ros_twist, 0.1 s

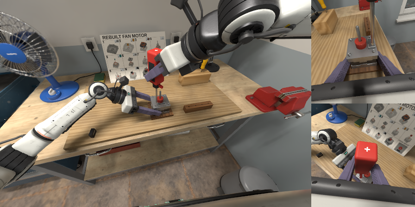R 477 -44 1139, 59 43 -68, 60 -80 1, 42. L 497 -54 950, 9 -83 -55, -99 -11 0, 82. Base. Camera 150 -9 1331, 69 -9 -72, -12 -99 0

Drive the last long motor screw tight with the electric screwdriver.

right_twist: {linear: {x: 0.000, y: 0.014, z: -0.034}, angular: {x: 0.03, y: 0.01, z: -0.04}}
right_gripper: {position: 0.032}
left_twist: {linear: {x: 0.000, y: 0.000, z: 0.000}, angular: {x: 0.00, y: 0.00, z: 0.00}}
left_gripper: {position: 0.072}
cmd_vel: {linear: {x: 0.000, y: 0.000}, angular: {z: 0.00}}
